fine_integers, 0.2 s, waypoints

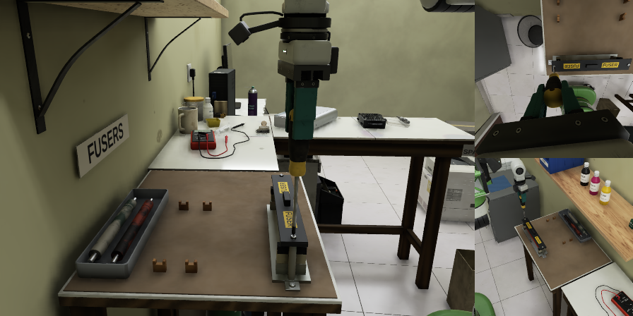R 648 306 264, 0 0 -100, 19 -98 0, 31. Base. Camera 698 876 398, 7 -95 -31, -100 -7 0
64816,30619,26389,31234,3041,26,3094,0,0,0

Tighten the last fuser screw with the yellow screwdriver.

64730,30589,26507,29674,10219,32,2149,7,5,0
